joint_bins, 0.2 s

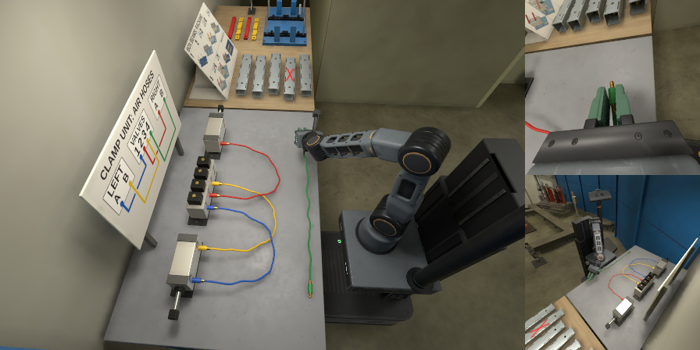R joints 37 0 131 83 -33 127, 351 -348 87, 21 -84 -50, -98 -18 -11, 13. Torso joints 356. Base. Camera 467 439 924, 4 -57 -82, -100 -4 -2

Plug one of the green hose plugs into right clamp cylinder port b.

132 133 114 126 156 109 0 128 128 128 128
